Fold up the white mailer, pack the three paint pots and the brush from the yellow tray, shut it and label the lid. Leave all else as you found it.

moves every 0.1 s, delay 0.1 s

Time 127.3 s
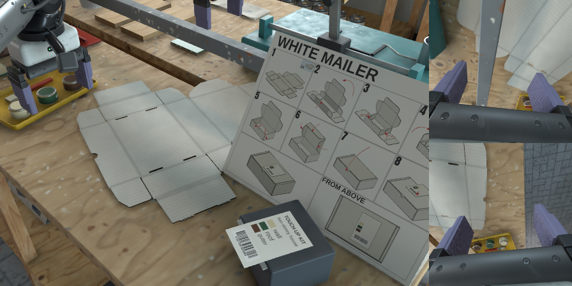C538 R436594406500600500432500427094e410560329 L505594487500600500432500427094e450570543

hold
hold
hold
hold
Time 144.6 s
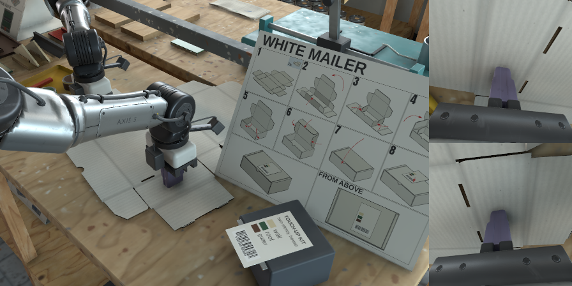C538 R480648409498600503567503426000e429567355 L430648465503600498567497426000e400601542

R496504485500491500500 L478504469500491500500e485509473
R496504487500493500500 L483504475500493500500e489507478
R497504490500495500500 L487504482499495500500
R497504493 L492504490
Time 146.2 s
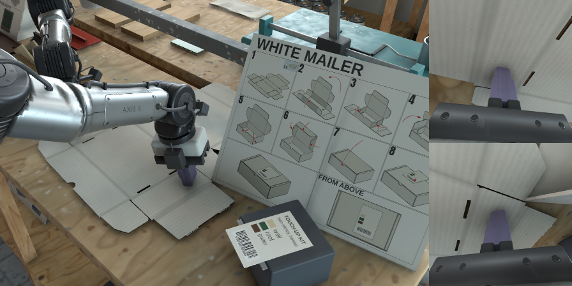C538 R490646410519598498596481482000e433563355 L421648451503600498577496437000e393605530

R520503507498486494500
R514501503
R511500501
R511500503 L498506500
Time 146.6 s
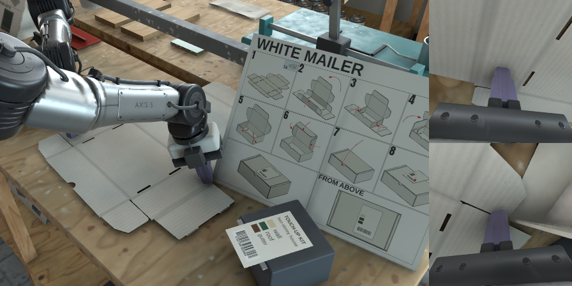C538 R498647412526597500597474499000e436562360 L421648451503600498577496437000e393605530

R515500505
R518499505
R520499505
R522499505
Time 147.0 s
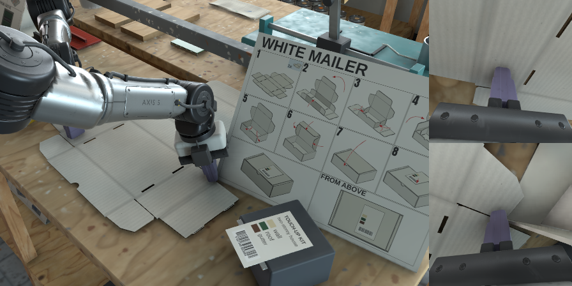C538 R502647414524597500597476499000e439562366 L421648450504600497578495437000e394605529

R520499504
R515499501500502498500
R498497496501510501500
R482494492502519504500
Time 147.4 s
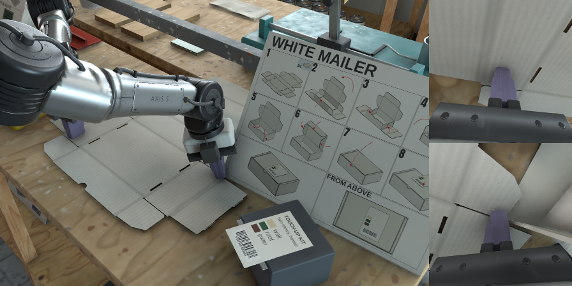C538 R504646416524597500597476497000e440562368 L421648450504600497578495437000e394605529

R473496488503525507500
R471501489504528509500
R473503490505530510500e490504486
R474501490505530510500e490503485
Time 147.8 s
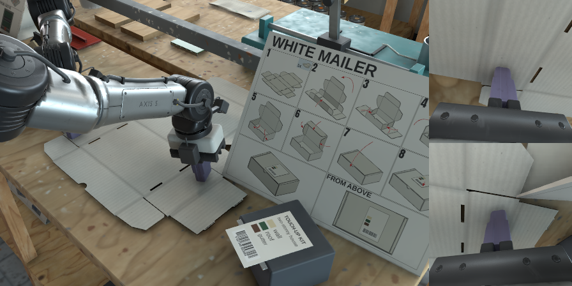C538 R495645411513599498591487461000e436564362 L421648450504600497577495437000e394605529

R474501489505529510500e489504485
R475502491504527510500
R484501495503517507500
R493501498501506503500
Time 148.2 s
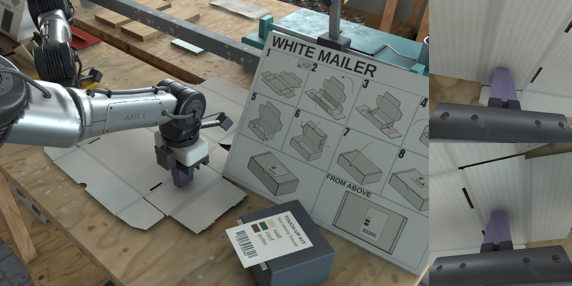C538 R485645407498600502568503427000e431566355 L421648450504600497577495437000e394605529

hold
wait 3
R498501501 L496506502501500501500
hold
R498501501
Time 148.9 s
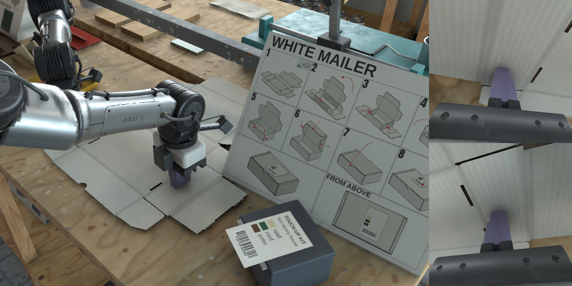C538 R484645407498600502568503427000e431566355 L421648450504600497577495437000e393605529

hold
hold
hold
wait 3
R505500506500499497500 L503495502501501501540
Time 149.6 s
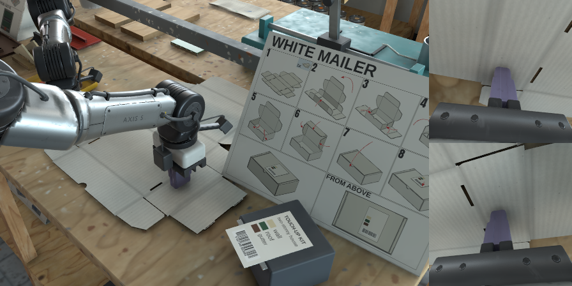C538 R484645407498600502568503427000e431566355 L421648450504600497577495437000e393605529

R513499512499498494500 L513486502501501501540
R518498516499498492500 L535485501501502501540
R519497516499498492500 L553491500501503501540e536494491
R518498515499498492500 L560495498501503501540e541492489
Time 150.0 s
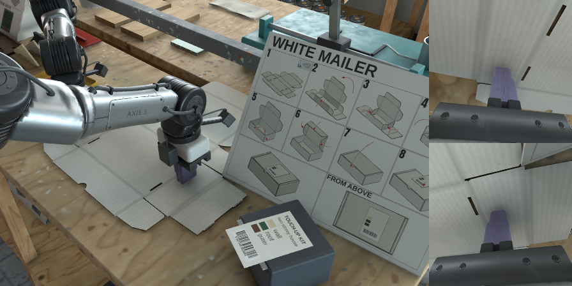C538 R488645411505600501569498428000e433566359 L427644451502600498576497436003e398605528

R517499514499498492500 L559497498501503501540e539490488
R517499515500497492500 L554504499501503501540e534490487
R516498514499497493500 L547510500501503501540e528490489
R510499509 L528508500500502500533
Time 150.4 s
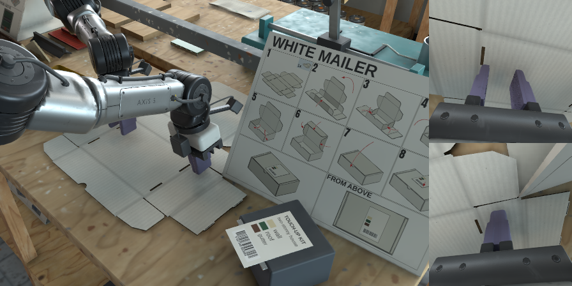C538 R496644417516599501571489430000e435566364 L452644450501600500573500432039e414601523

R503500503500500498500 L510503500
R499501500
R499501499500500500500 L498500500500500500500
hold
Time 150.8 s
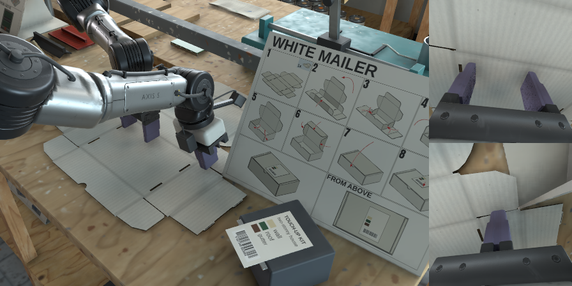C538 R498644420520598500571486431000e436566366 L459646450500600500572500431072e418599521

hold
L500501500
R499500500
R502500499 L500502499
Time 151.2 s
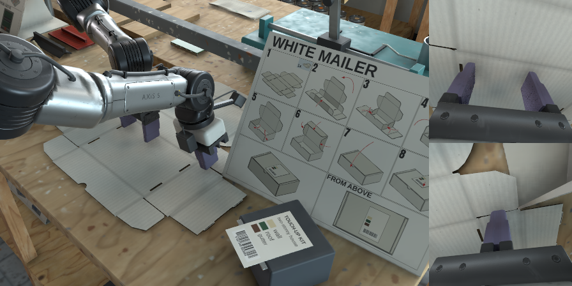C538 R499644420520598500571486431000e436566367 L459646450500600500572500431072e418599521

R506501495 L499506499
R509502493 L498508499
R508502493 L498508499
R506501495 L500506500
